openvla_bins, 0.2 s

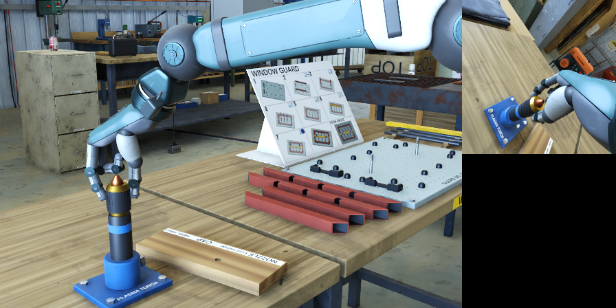R -173 55 804, 0 97 26, -93 -9 35, 13, tips 2 25 125, 28 63 125, 6 45 70. Camera 420, 0 -97 -25

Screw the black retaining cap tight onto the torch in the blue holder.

128 128 128 128 128 128 4 130 128 127 125 129 128 128 128 128
